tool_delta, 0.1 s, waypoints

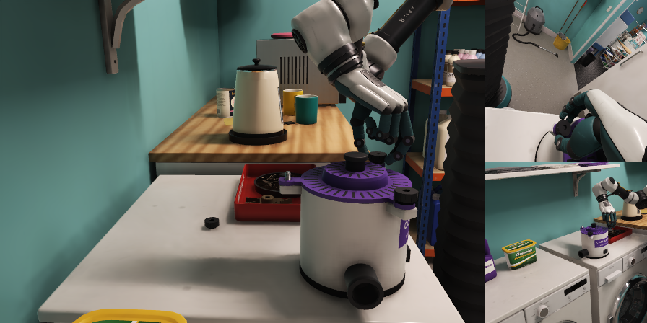R 215 188 663, -1 100 0, 85 1 -53, 27, tips 15 25 124, 24 67 125, 6 66 125, -10 40 66, -21 40 59. Base. Camera 354, -1 28 96, 100 3 0

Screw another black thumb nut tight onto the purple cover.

R500500500499501487495t500502500i500497500m500497500r500500500l500500499 B501500500
